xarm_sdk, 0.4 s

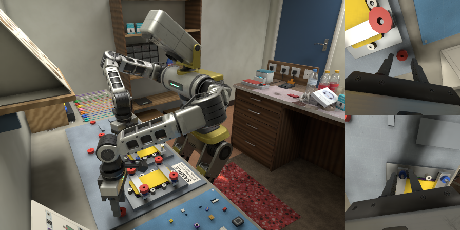R 386 23 915, 0 0 -100, -95 -32 0, 31. L 534 317 899, 0 -1 -100, 57 82 0, 46. Base. Camera 648 832 1425, -48 -77 -42, -84 54 -3
right.set_servo_cartesian([386.3, 22.9, 915.3, 179.8, 0.0, -71.4])
right.set_gripper_position(239)
left.set_servo_cartesian([534.4, 317.5, 899.5, -179.8, 0.3, 145.4])
left.set_gripper_position(354)
base.move(0.0, 0.0, 0.0)

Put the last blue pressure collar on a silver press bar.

right.set_servo_cartesian([401.8, -31.2, 929.1, 179.8, 0.0, -56.7])
base.move(-0.1, 0.0, 0.0)
